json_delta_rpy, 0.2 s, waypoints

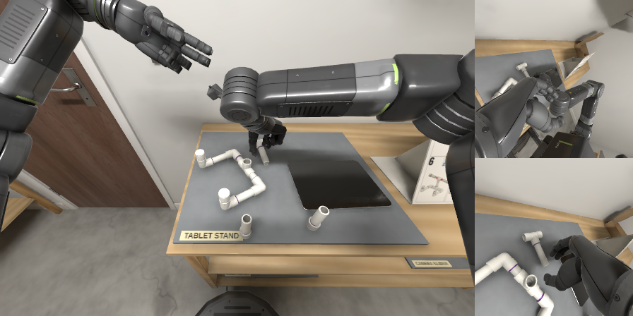R 525 -69 97, 1 0 -100, 71 -70 1, 40, tips 15 20 124, 24 74 125, 6 75 125, -10 40 66, -21 39 60. L 484 76 356, -72 -68 -13, -63 55 55, 40, tips 15 -19 124, 24 -74 125, 6 -74 126, -10 -40 66, -21 -39 60. Base. Head 0 35. Camera 169 1 410, 71 0 -71, 0 -100 0

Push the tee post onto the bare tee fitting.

{"right": {"position": {"x": 17.1, "y": -5.3, "z": -5.1}, "rotation": {"roll": -0.1, "pitch": 0.1, "yaw": -10.5}, "grip": 0.42, "thumb": {"thumb_x": -0.2, "thumb_y": -0.2, "thumb_z": 0.0}, "index": {"index_x": 0.0, "index_y": 0.1, "index_z": 0.0}, "middle": {"middle_x": 0.0, "middle_y": -0.7, "middle_z": -0.5}, "ring": {"ring_x": -0.3, "ring_y": 0.1, "ring_z": -0.1}, "little": {"little_x": 0.3, "little_y": -0.1, "little_z": -0.1}}, "left": {"position": {"x": 0.1, "y": 0.1, "z": -0.4}, "rotation": {"roll": 0.1, "pitch": 0.0, "yaw": 0.0}, "thumb": {"thumb_x": -0.7, "thumb_y": 0.2, "thumb_z": 0.0}, "index": {"index_x": 0.0, "index_y": -0.6, "index_z": 0.5}, "middle": {"middle_x": 0.0, "middle_y": 0.1, "middle_z": 0.0}, "ring": {"ring_x": 0.0, "ring_y": -0.1, "ring_z": -0.4}, "little": {"little_x": 0.0, "little_y": 0.0, "little_z": -0.1}}, "head": {"pan": -0.2, "tilt": 0.1}}
